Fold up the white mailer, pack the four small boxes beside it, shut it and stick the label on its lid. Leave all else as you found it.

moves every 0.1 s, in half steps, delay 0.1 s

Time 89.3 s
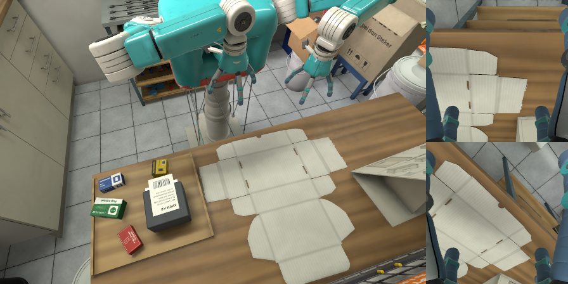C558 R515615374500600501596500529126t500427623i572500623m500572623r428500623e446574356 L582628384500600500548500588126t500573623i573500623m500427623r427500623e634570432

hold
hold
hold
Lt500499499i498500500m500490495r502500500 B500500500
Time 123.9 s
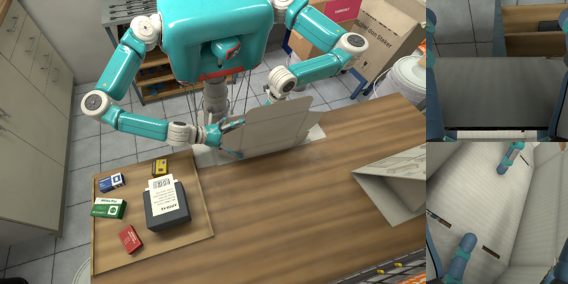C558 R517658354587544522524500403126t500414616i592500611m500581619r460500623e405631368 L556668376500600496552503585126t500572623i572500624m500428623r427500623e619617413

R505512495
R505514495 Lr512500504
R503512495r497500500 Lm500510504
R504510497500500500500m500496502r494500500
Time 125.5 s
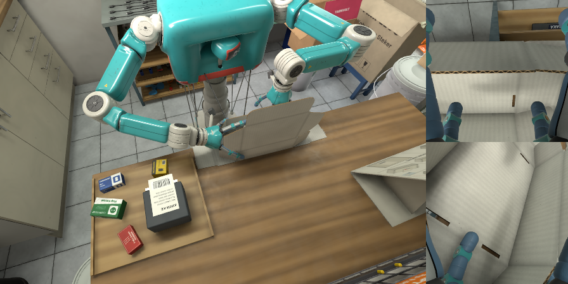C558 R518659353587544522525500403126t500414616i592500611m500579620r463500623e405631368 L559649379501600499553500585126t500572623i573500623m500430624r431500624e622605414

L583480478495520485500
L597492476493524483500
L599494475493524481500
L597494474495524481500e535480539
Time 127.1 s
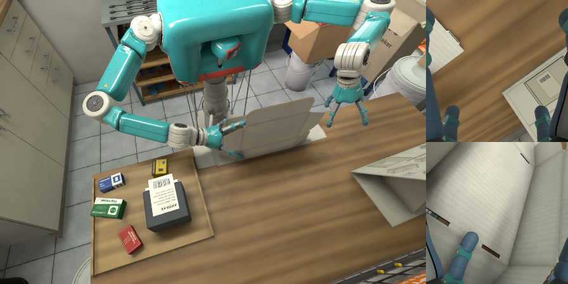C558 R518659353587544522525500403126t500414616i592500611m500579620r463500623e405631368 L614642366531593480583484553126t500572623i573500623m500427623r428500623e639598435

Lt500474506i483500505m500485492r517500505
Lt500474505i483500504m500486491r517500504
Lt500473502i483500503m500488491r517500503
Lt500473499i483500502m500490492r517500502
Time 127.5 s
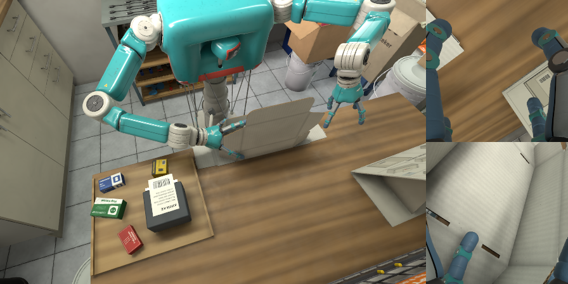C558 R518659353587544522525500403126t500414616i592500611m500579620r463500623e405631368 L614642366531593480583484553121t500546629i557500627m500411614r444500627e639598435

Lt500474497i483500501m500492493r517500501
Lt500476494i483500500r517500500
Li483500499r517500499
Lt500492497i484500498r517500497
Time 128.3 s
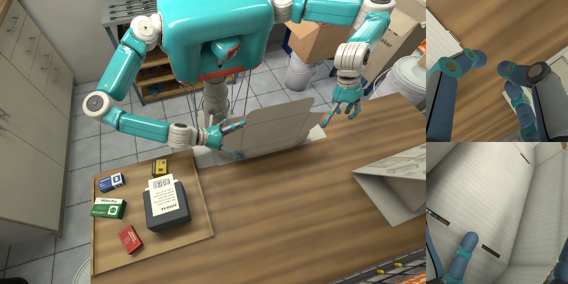C558 R518659353587544522525500403126t500414616i592500611m500579620r463500623e405631368 L614642366531593480583484553095t500510623i520500626m500402606r481500626e639598435

L508530485r507500498
L511556472
L499562472
L482554479500502500500
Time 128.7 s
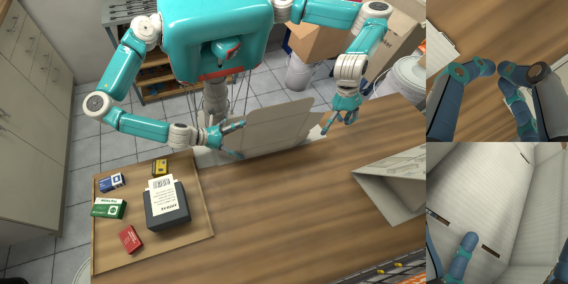C558 R518659353587544522525500403126t500414616i592500611m500579620r463500623e406631368 L616650362531593480583484553095t500510623i511500624m500402606r489500623e638601434

L467542485
L459534495
L467518524
L480506552e518494525
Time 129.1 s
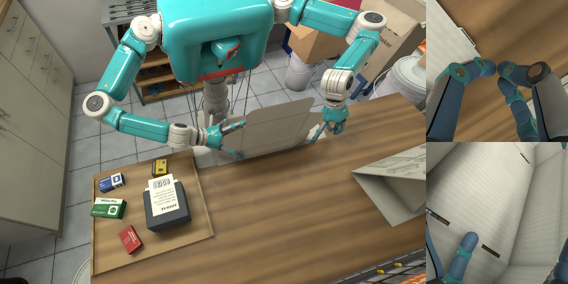C558 R518659353587544522525500403126t500414616i592500611m500579620r463500623e405631368 L608660361531593480583483553095t500510623i510500623m500402606r490500623e635607429

Rr496500500 L477496559
Rr494500500 L462496551
Rr491500501 L447498535m500501501
Rr487500501 L439498522m500503502
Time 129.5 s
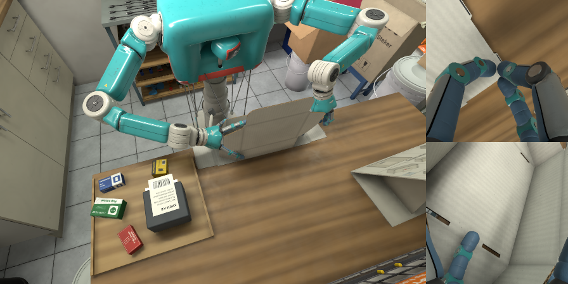C558 R518659353587544522525500403126t500414616i592500611m500579620r464500623e406631368 L600660371531593480583483553094t500510623i510500623m500402607r490500623e636606431

Rr484500501 L436498503
L437498484m500502501
L445498465m500498499
L454498453m500495496
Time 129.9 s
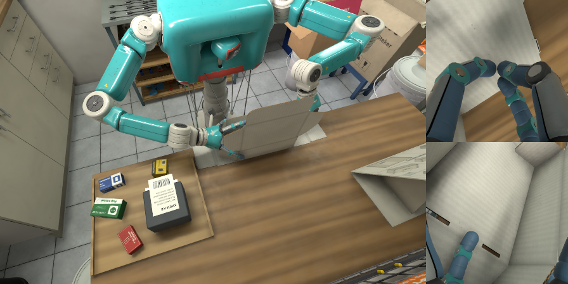C558 R518659353587544522525500403126t500415616i592500611m500579620r463500624e406631368 L587660368531593480583483553090t500510623i510500623m500407610r490500623e629608422

L469498450m500494495
L487498462m500493493
L506494501
L521490541
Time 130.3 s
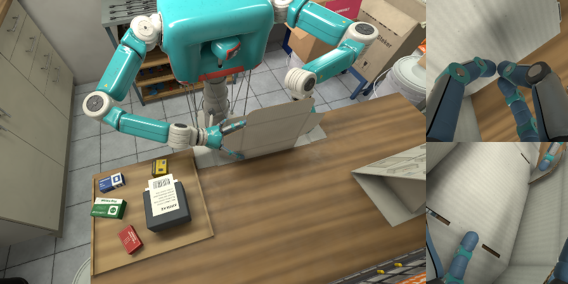C558 R518659353587544522525500403126t500415616i592500611m500579620r463500624e406631368 L584659361531593481583483553094t500510623i510500623m500402606r490500623e624609416

L540482554
L550472546500500502500
L554464542507504505500m500498499
L552460546515510508500m500499500
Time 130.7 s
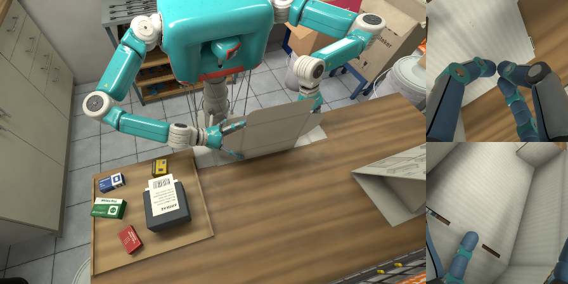C558 R518659353587544522525500403126t500415616i592500611m500579620r463500624e406631368 L592655371530593481584484552095t500510623i510500623m500402606r490500623e632606425

L540460556522514512500e536464555
L521466567527516514500m500502501
L505482580528514511500m500499499
L495500588524512508500
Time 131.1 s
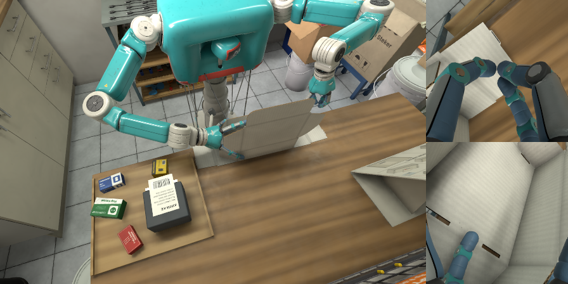C558 R518659353587544522524500403126t500415616i592500611m500579620r463500624e405631368 L598648385520598493590484540094t500510623i510500623m500403607r490500623e640600437

L491516581519510505500
L493526564515506504500m500499498
L499546533511504502500
L507556503m500502501
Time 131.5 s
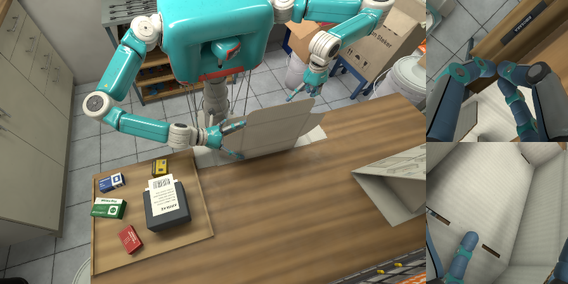C558 R518659353587544522524500403126t500415616i592500611m500579620r463500624e405631368 L596652401516599505593483532096t500510623i510500623m500401605r490500623e643600444

L519540468
L527514445
L517502432m500497498
L503498431
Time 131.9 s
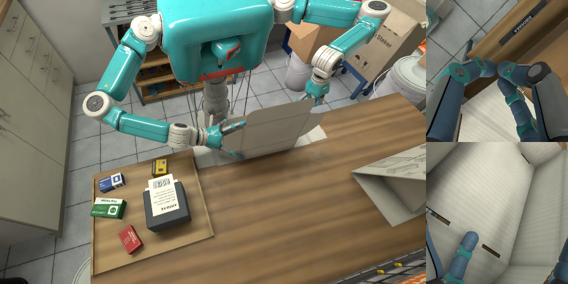C558 R518659353587544522524500403126t500415617i592500611m500579620r463500624e405631368 L601660391516599506593483532093t500510623i510500623m500404608r490500623e642605441

L481498434m500497497
L462498444
Rr497500499 L443498461m500499499
Rr495500499 L434496479e463502451
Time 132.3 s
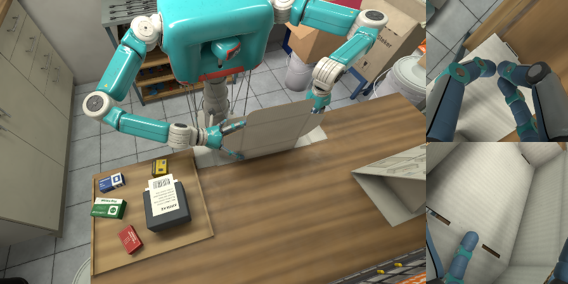C558 R518659352587544522524500403126t500416617i592500611m500579620r463500624e405631368 L596660380516599506593483531093t500510623i510500623m500403607r490500623e637607432

Rr492500499 L432496503m500498498
Rr488500499 L435498521m500497497
Rr486500500 L447498535
Rr484500501 L467496534m500496497
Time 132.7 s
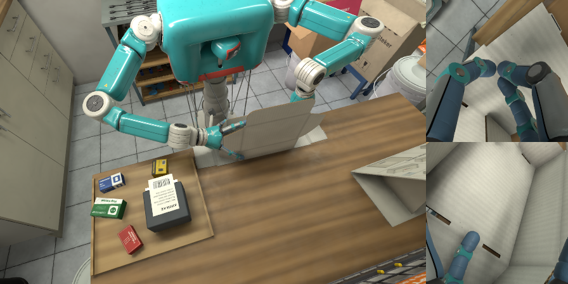C558 R518659352587544522524500403126t500415617i592500611m500580620r465500622e406631368 L580660382516599506593483532094t500510623i510500623m500403607r490500623e630608422

Rr484500501 L503494504m500496497
L537490469m500497497
L559480468m500500499
L564474483
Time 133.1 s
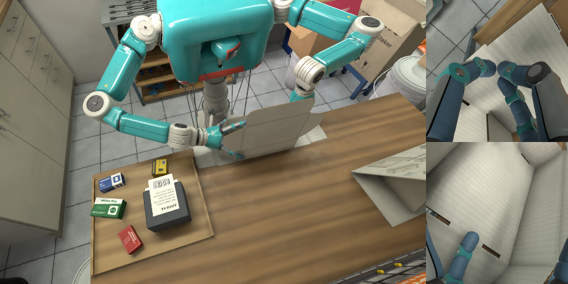C558 R518659352587544522525500403126t500415617i592500611m500579620r464500623e406631368 L584658380516599506593483532097t500510623i510500623m500400604r490500623e630607423

L542480495
L516492497m500497497
hold
hold
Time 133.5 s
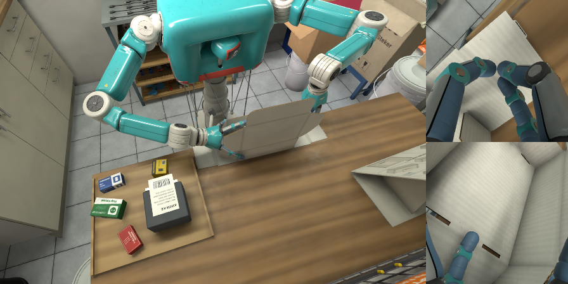C558 R518659352587544522525500403126t500415617i592500611m500579620r464500623e406631368 L591655379516599506593483532095t500510623i510500623m500401606r490500623e634605427

Lm500499499
hold
L502496502
L523480516
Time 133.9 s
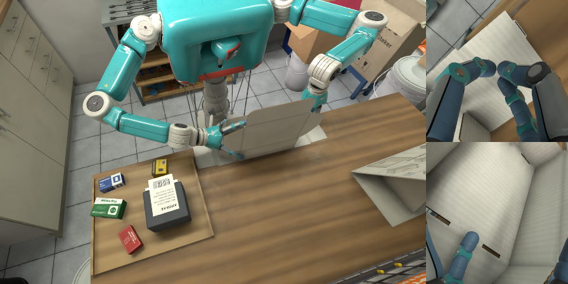C558 R518659352587544522525500403126t500415617i592500611m500579620r464500623e406631368 L592655379516599506593483532096t500510623i510500623m500400605r490500623e634605427

L544462533498498500500
L549464551497496507500
L541478560495494517500
L531504564491488530500
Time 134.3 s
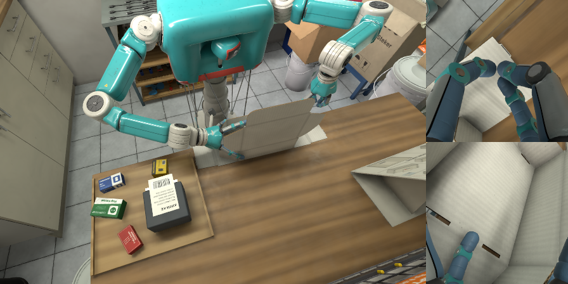C558 R518659352587544522525500403126t500415617i592500611m500579620r464500623e406631368 L600649389510599503593489534096t500510623i510500623m500400605r490500623e642601442

L524524561486484539500
L522534559483484541500
L522538557483484541500
L531556541478488536500
